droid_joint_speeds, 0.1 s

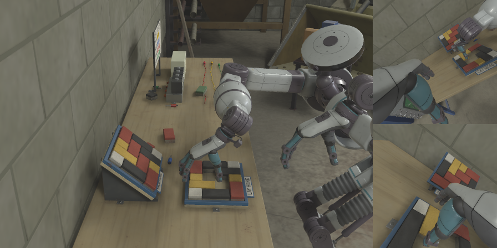R joints 136 -11 -91 78 63 -91 93, 714 375 75, 1 0 -100, 100 -6 1, 106, tips 21 -5 154, 30 121 155, 6 122 154. L joints -34 73 118 114 99 -98 9, 414 624 291, 0 0 -100, -100 0 0, 119, tips 21 14 152, 30 -130 154, 6 -130 154. Torso joints 272. Base. Camera 791 1681 914, -1 -90 -43, -100 1 0

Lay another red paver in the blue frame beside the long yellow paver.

[0.00, 0.00, 0.00, 0.00, 0.00, 0.00, 0.00, 0.10, 0.000, 0.000, 0.000, 0.000, 0.000, 0.000, 0.000, 0.000, 0.000, 0.00, 0.00, 0.00, 0.00, 0.00, 0.00, 0.00, 0.00, 0.000, 0.000, 0.000, 0.000, 0.000, 0.000, 0.000, 0.000, 0.000, 0.000, 0.000, 0.000, 0.00]
